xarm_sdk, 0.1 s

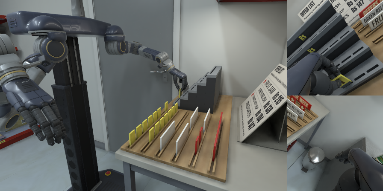R 320 -422 176, 0 0 -100, 100 0 0, 96, tips 15 -12 123, 21 106 124, 4 106 125, -13 107 122, -28 104 102. L 444 376 100, 10 2 -99, -99 1 -10, 2, tips 15 -39 124, 24 -55 125, 7 -55 126, -10 -42 56, -22 -42 51. Base. Camera 729 -638 378, -46 84 -29, 88 47 -3
right.set_servo_cartesian([320.4, -421.9, 175.8, -179.9, -0.1, 90.0])
right.set_gripper_position(850)
right.move_thumb(15.0, -12.0, 123.1)
right.move_index(21.1, 105.7, 124.2)
right.move_middle(4.0, 106.3, 125.3)
right.move_ring(-12.5, 106.7, 121.6)
right.move_little(-28.1, 104.4, 102.2)
left.set_servo_cartesian([444.0, 376.3, 99.6, -174.3, 1.0, -90.7])
left.set_gripper_position(14)
left.move_thumb(15.1, -38.5, 124.5)
left.move_index(24.0, -55.1, 125.3)
left.move_middle(6.6, -54.9, 125.7)
left.move_ring(-10.1, -42.2, 55.9)
left.move_little(-22.0, -41.6, 51.0)
base.move(0.0, 0.0, 0.0)

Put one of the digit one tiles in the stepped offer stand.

right.set_servo_cartesian([320.0, -421.9, 176.0, -179.9, 0.0, 90.0])
left.set_servo_cartesian([443.6, 375.5, 97.8, -174.1, 1.3, -90.8])
left.set_gripper_position(0)
left.move_thumb(16.0, -50.3, 120.6)
left.move_index(22.7, -50.4, 123.6)
left.move_middle(6.3, -49.3, 122.3)
left.move_ring(-10.4, -42.0, 56.2)
left.move_little(-21.4, -41.2, 51.3)
